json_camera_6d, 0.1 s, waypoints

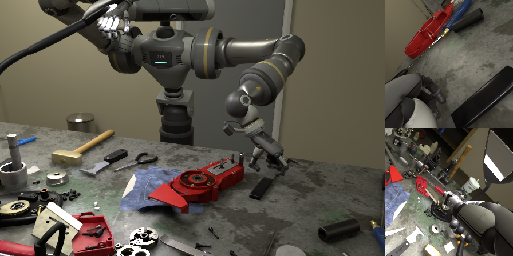R -211 -254 1000, -1 94 34, -28 32 -90, 0, tips 54 80 67, 19 67 88, 4 71 93, -11 66 89, -26 58 76. L 199 124 910, -1 94 34, -87 -17 47, 27, tips 13 -12 90, 14 -67 91, 5 -37 62, -8 -34 56, -18 -32 50. Camera 445, 1 -94 -34
{"right": {"position": [-0.211, -0.254, 1.000], "rotation": [0.961, 0.106, -0.257, -0.278, 0.324, -0.904], "gripper": 0.000, "thumb": [0.054, 0.080, 0.067], "index": [0.019, 0.067, 0.088], "middle": [0.004, 0.071, 0.093], "ring": [-0.011, 0.066, 0.089], "little": [-0.026, 0.058, 0.076]}, "left": {"position": [0.199, 0.124, 0.910], "rotation": [-0.500, 0.291, -0.816, -0.866, -0.174, 0.468], "gripper": 0.027, "thumb": [0.013, -0.012, 0.090], "index": [0.014, -0.067, 0.091], "middle": [0.005, -0.037, 0.062], "ring": [-0.008, -0.034, 0.056], "little": [-0.018, -0.032, 0.050]}}

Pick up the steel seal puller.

{"right": {"position": [-0.210, -0.254, 1.000], "rotation": [0.961, 0.106, -0.257, -0.277, 0.325, -0.904], "gripper": 0.000, "thumb": [0.054, 0.080, 0.067], "index": [0.019, 0.068, 0.089], "middle": [0.004, 0.071, 0.093], "ring": [-0.011, 0.066, 0.089], "little": [-0.026, 0.058, 0.077]}, "left": {"position": [0.200, 0.131, 0.912], "rotation": [-0.487, 0.294, -0.822, -0.873, -0.170, 0.456], "gripper": 0.027, "thumb": [0.013, -0.012, 0.090], "index": [0.014, -0.067, 0.091], "middle": [0.005, -0.037, 0.062], "ring": [-0.009, -0.034, 0.056], "little": [-0.018, -0.032, 0.050]}}
